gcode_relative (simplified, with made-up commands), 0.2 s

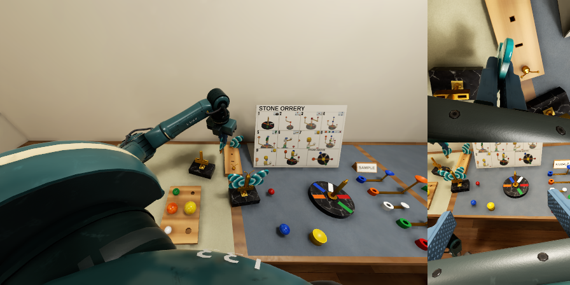R 299 -389 503, 57 65 -51, 77 -63 6, 110. L 509 337 155, 25 2 -97, 15 -99 1, 5. Base. Head 39 39. Camera 96 54 544, 60 49 -63, 63 -77 0

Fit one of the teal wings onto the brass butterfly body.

T2 G91 G1 X-12.9 Y16.3 Z3.1 A0.0 B-0.1 C16.9 S0.0
